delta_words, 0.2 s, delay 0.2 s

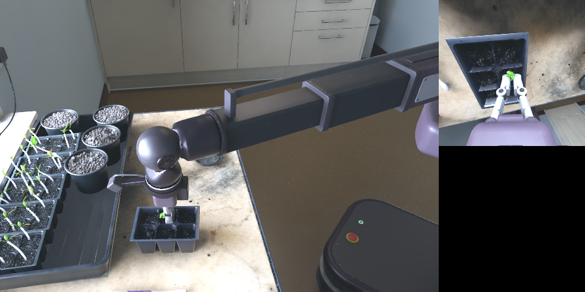R -100 553 491, -1 99 14, -2 -14 99, 5. Camera 1407, 0 61 79, 100 0 0

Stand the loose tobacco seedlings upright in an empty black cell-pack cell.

R near 1 open 4
